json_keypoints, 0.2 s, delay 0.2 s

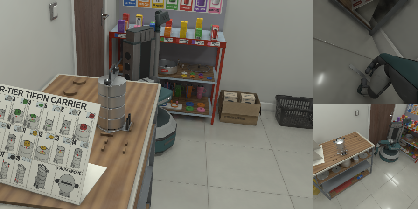R 15 -516 -4, -5 -6 -100, -6 -100 6, 9, tips 17 29 106, 18 63 108, 6 43 74. Base. Camera 1590 -1947 1620, -54 71 -45, 78 63 6
{"arm": {"points": [20.1, -508.6, 115.4, 15.4, -501.5, -5.1, 13.7, -530.2, -3.3], "thumb": [17.3, 29.1, 105.6], "index": [17.8, 62.5, 107.9], "middle": [5.8, 43.2, 74.0]}, "base": [0.0, 0.0, 0.000]}

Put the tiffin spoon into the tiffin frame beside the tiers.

{"arm": {"points": [20.9, -508.9, 113.3, 16.2, -502.6, -7.2, 14.5, -530.5, -5.4], "thumb": [17.3, 27.0, 106.6], "index": [19.1, 54.9, 108.0], "middle": [6.0, 43.5, 74.5]}}
